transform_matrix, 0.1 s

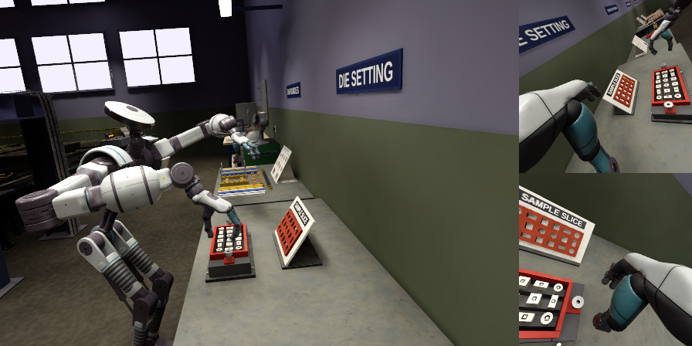R 694 -474 1044, 1 1 -100, 100 -10 0, 69, tips 21 13 153, 34 103 155, 9 103 154. L 656 149 1187, 15 -13 -98, -75 63 -19, 119, tips 21 37 138, 30 -152 138, 5 -152 139. Base. Camera 1044 -1515 1497, -18 96 -22, 98 17 -8
right matrix: 0.099 0.995 0.005 0.694 0.995 -0.099 0.007 -0.474 0.008 0.005 -1.000 1.044; gripper: 0.069; thumb: 0.021 0.013 0.153; index: 0.034 0.103 0.155; middle: 0.009 0.103 0.154
left matrix: -0.641 -0.754 0.146 0.656 -0.768 0.628 -0.128 0.149 0.005 -0.194 -0.981 1.187; gripper: 0.119; thumb: 0.021 0.037 0.138; index: 0.030 -0.152 0.138; middle: 0.005 -0.152 0.139
base: 0.000 0.000 0.000

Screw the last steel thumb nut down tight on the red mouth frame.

right matrix: 0.042 0.999 0.006 0.692 0.999 -0.042 0.007 -0.512 0.007 0.006 -1.000 1.077; gripper: 0.070
left matrix: -0.641 -0.754 0.146 0.656 -0.768 0.628 -0.127 0.149 0.004 -0.193 -0.981 1.186
